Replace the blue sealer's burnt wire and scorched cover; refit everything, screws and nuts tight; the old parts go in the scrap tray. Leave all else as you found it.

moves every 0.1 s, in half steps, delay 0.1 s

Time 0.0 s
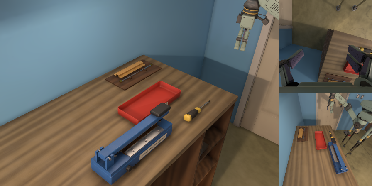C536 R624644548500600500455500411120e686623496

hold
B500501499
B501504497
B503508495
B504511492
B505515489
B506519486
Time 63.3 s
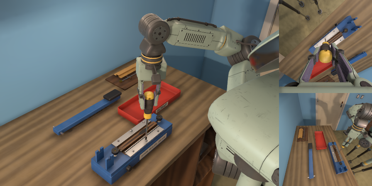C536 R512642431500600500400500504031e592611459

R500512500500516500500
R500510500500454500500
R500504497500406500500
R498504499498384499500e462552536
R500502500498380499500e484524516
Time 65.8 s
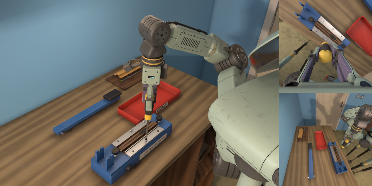C536 R512643431500600500497500600031e583624468

hold
hold
R498496499500508500500
R500490500500524500500e514476488
R500490500500562500500e536454474
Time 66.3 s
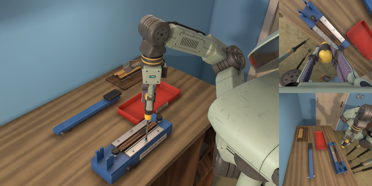C536 R512642431500600500503500600031e584623467

R501494498499596502500e551438460
R501498498500616500500
R501500498500616500500e528462471
R502500501500618500500e511486488
R500500500500618500500e503498500
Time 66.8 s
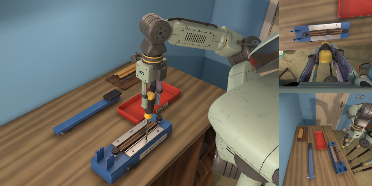C536 R512642431500600500586500551031e593611459

R501498498500616500500e497504505
R501500498500618500500e497502500
R500500500500618500500e497502500
R500500500500618500500e500496497
R498498499500618500500e497498500
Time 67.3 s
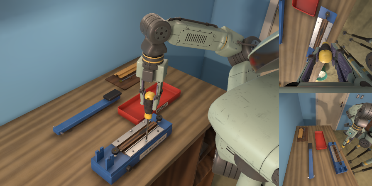C536 R512642431500600500584500446031e593611459

R498500499500616500500e495504504
R498500499500616500500e497500500
R500500500500618500500e497500500
R500498500500618500500e500496497
R499500502500618500500e498500499
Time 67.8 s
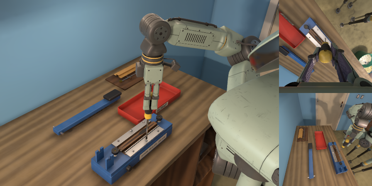C536 R512642431500600500491500400031e592611459

R499500502500618500500e495504504
R500500500500616500500e499502502
R500500500500616500500e500500500
R500500500500618500500e501498498
R499498502499618502500e502500501
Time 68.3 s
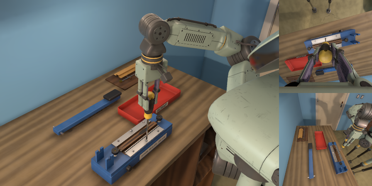C536 R512642431501600500407501463031e592611459

R499500502499610502500e504498498
R500508500500570500500e504500498
R500514500500516500500e499508504
R500508500500454500500e481534526
R501504498500406500500
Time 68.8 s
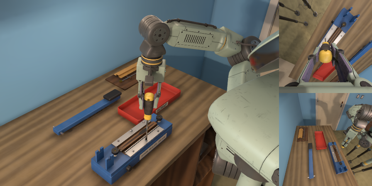C536 R512643431500600500400500500031e591614461

R498502499500384500500e463552535
R500504500498380499500e482524514
R500504500498380499500e497510505
R501504498498378499500e502504501
R501504498498378499500e499502502
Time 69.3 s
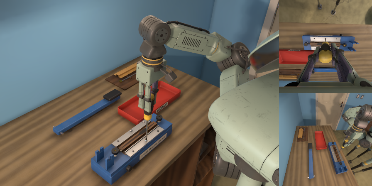C536 R512643431500600501454500411031e586620466

R501504498498378499500e502502501
R500504500498378499500e499504502
R500504500498380499500e502502501
R502504501498378499500e499504502
R502504501500378500500e503502500
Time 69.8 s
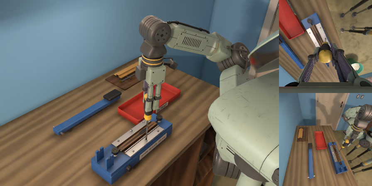C536 R512643431500600500560501420031e586621466

R500504500500378500500e499504502
R500504500501380498500e499502502
R500504500501380498500e499502502
R500504503500378500500e501500498
R500504503500376500500e504498498
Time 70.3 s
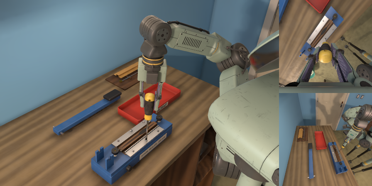C536 R512643431500600500598500520031e586621466

R499504502500380500500e501500498
R497504500500378500500e497500500
R497504500500380500500e496502502
R499504502500378500500e495506504
R499504502500386500500e485522511
